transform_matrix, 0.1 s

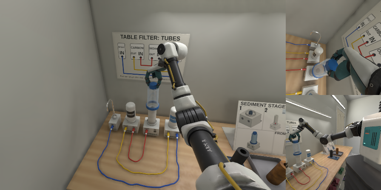R 565 -486 363, 0 0 -100, 95 31 -1, 36, tips 15 22 124, 24 73 125, 6 73 125, -10 43 56, -22 42 51. Base. Head -36 33. Camera 67 -58 725, 68 -49 -55, -58 -81 0
matrix: -0.308 0.951 -0.005 0.565 0.951 0.308 -0.003 -0.486 -0.002 -0.006 -1.000 0.363; gripper: 0.036; thumb: 0.015 0.022 0.124; index: 0.024 0.073 0.125; middle: 0.006 0.073 0.125; ring: -0.010 0.043 0.056; little: -0.022 0.042 0.051
base: 0.000 0.000 0.000
head: -0.621 0.575

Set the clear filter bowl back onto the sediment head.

matrix: -0.325 0.946 -0.006 0.564 0.946 0.325 -0.003 -0.486 -0.001 -0.006 -1.000 0.359; gripper: 0.021; thumb: 0.019 0.056 0.112; index: 0.021 0.054 0.120; middle: 0.005 0.056 0.119; ring: -0.011 0.043 0.056
